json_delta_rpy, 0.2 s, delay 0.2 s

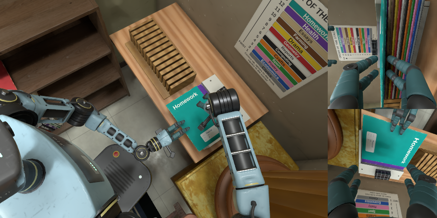R 546 -207 1039, 27 -1 -96, 1 100 0, 104, tips 18 -60 131, 19 60 131, -19 60 131, -19 -60 131. L 469 -150 866, 95 -29 -7, -7 1 -100, 18, tips 18 17 131, 19 -17 131, -19 -16 131, -19 17 131. Base. Camera 246 -188 1724, 25 18 -95, 65 -76 3

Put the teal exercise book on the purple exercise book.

{"left": {"position": {"x": -9.5, "y": 2.9, "z": 12.6}, "rotation": {"roll": 0.0, "pitch": 0.1, "yaw": -0.3}}}
